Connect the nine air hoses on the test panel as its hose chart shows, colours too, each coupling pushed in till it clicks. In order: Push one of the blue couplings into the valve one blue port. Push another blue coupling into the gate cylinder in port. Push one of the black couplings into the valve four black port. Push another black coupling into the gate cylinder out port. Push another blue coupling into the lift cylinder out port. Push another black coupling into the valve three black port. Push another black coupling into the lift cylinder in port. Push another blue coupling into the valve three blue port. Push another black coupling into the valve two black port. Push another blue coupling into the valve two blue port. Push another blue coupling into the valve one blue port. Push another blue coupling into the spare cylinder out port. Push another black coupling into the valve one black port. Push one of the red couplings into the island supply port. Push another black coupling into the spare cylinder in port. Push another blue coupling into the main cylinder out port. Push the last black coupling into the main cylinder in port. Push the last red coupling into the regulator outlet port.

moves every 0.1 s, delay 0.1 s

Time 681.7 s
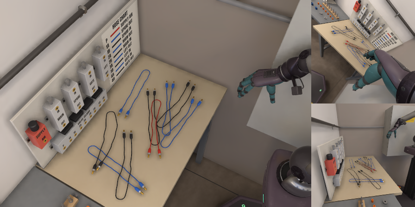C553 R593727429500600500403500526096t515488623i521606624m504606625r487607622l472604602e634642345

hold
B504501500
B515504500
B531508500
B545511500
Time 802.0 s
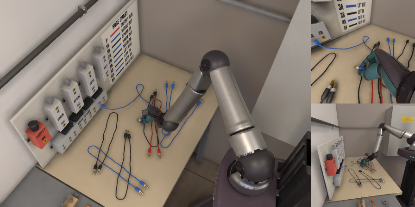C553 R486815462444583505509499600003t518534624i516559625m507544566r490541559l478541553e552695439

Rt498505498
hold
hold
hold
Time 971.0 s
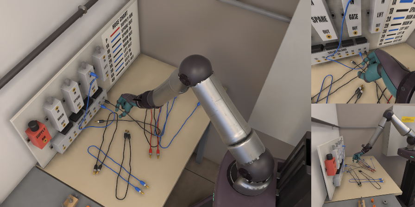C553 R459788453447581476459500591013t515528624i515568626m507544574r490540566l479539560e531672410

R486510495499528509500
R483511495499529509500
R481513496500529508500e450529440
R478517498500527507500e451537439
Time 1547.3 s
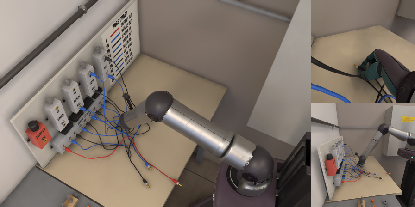C553 R485815477478579557593500536003t516533625i516557626m507545563r490541556l478541551e505703400

Rr500502499
hold
hold
R501500500t501512496i502489496m500500501r500500501
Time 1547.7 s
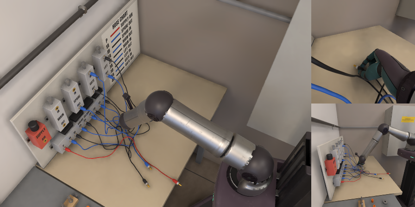C553 R485815477478579557593500536003t515533624i516557626m507545563r490543556l478542551e505703400

Rt501506498i501496498m500498504r500498504l501498502
R502501500t500500499i500503500m499499506r500497508l500499505
Rt500498500i499504500m499500506r500498505l501498507
Ri499504500m500500504
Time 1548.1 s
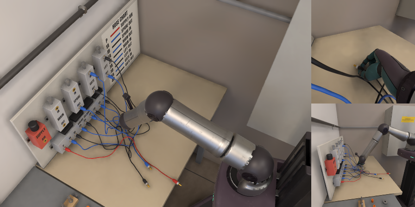C553 R486815477478579557593500536004t516533624i516560626m506544568r490541561l478540555e505703400

R501500500t499498501m500500502r500500502l500499504
R500500501m500500502l500500502
R500500503m500500502r500500502
R498500504500505500500m500500502r500500502
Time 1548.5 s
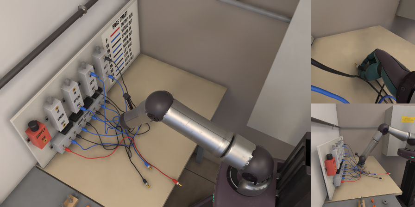C553 R486815477478579557593500536006t516532625i515563625m506544572r490540564l478539560e505703400

R498500504500513500500m500500502
R498500503500515500500t498498500i500499500
R499501502500512500500
hold
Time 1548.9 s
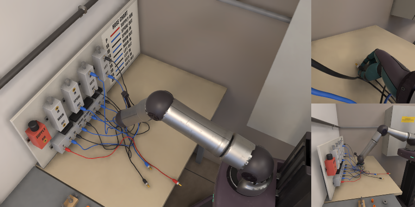C553 R485815479484579560597500526007t515531625i515563626m506544574r490540566l479539560e506705403

Rt499499500
hold
hold
R501499500
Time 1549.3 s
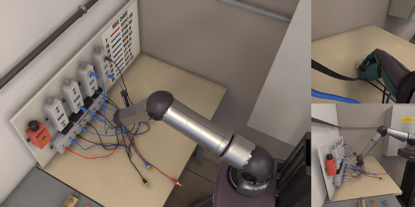C553 R485815479486579560597500522007t515531624i515562626m506544574r490540566l479539560e506707404

hold
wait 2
Rt500497500i500502500
hold
R500500501t500497500
